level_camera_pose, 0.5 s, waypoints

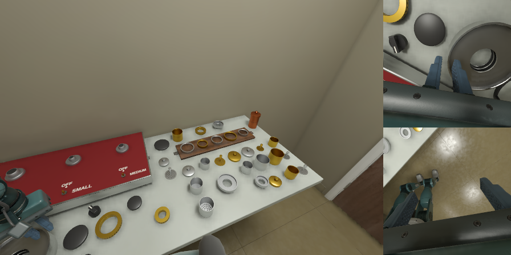R 434 187 197, 0 100 0, 99 0 -11, 110. L -417 485 164, 1 100 0, -71 0 -70, 19. Base. Camera 571, 0 60 80, 100 0 0
R608547299500600500599500489110 L396621291501600500429500430019 B500500500

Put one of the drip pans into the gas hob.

L394631290501600500430500429019
